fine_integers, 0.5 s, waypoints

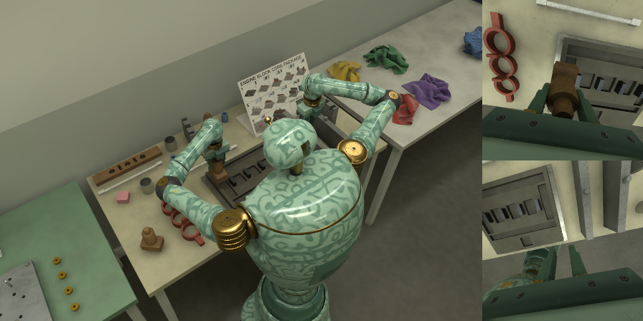R 351 -328 1108, 0 1 -100, 0 -100 -1, 24. L 482 49 995, 0 0 -100, -5 -100 0, 48. Base. Camera -459 514 2221, 56 -34 -76, -57 -82 -4
35094,-32798,110848,-31360,-14,-18,2441,48243,4910,99533,-31361,860,-3,4768,0,0,0

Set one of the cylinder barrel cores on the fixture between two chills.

35048,-32782,110861,-31351,-15,-24,2441,46273,-4054,96855,-31449,178,-65,3602,-9,13,4
